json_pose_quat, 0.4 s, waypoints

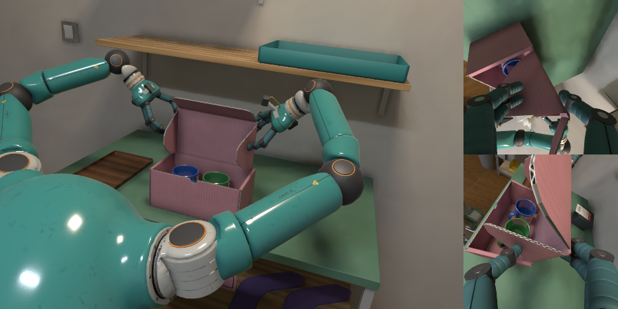R 609 -106 231, 2 71 -70, 84 37 40, 57, tips 0 -38 146, 12 36 147, -12 36 147. L 560 148 231, 26 -67 -70, 91 -8 41, 57, tips 0 37 146, 12 -36 147, -12 -37 146. Base. Camera -338 -497 595, 83 40 -38, 46 -88 9
{"right": {"position": [0.609, -0.106, 0.231], "rotation": [0.178, -0.443, -0.809, -0.342], "gripper": 0.057, "thumb": [0.000, -0.038, 0.146], "index": [0.012, 0.036, 0.147], "middle": [-0.012, 0.036, 0.147]}, "left": {"position": [0.560, 0.148, 0.231], "rotation": [0.373, 0.724, 0.568, -0.114], "gripper": 0.057, "thumb": [0.000, 0.037, 0.146], "index": [0.012, -0.036, 0.147], "middle": [-0.012, -0.037, 0.146]}, "base": [0.000, 0.000, 0.000]}

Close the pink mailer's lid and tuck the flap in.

{"right": {"position": [0.591, -0.108, 0.216], "rotation": [0.156, -0.392, -0.834, -0.356], "gripper": 0.054, "thumb": [0.000, -0.035, 0.146]}, "left": {"position": [0.543, 0.136, 0.216], "rotation": [0.384, 0.755, 0.525, -0.089], "gripper": 0.056, "middle": [-0.012, -0.036, 0.147]}}
